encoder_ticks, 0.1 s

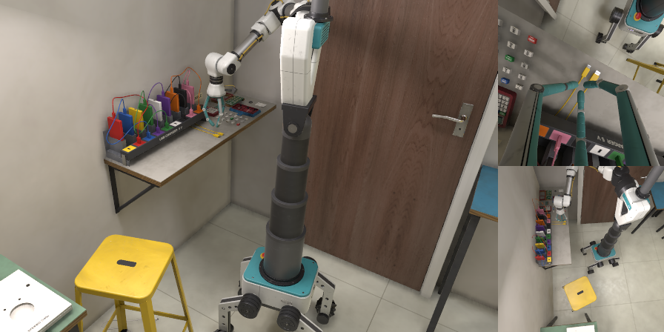R joints 83 61 -123 116 67 -58 -13, 449 -314 869, 0 0 -100, 24 97 0, 13, tips 0 -13 199, 11 6 199, -11 6 199. Torso joints 518. Base. Camera -279 1326 1737, 27 -81 -52, -94 -34 4
2988,2743,654,3367,2806,1393,1898,13,0,-13,199,11,6,199,-11,6,199,518,0,0,2048

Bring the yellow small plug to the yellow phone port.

2961,2725,651,3339,2792,1418,1891,13,0,-13,200,11,7,199,-11,7,199,518,0,0,2048
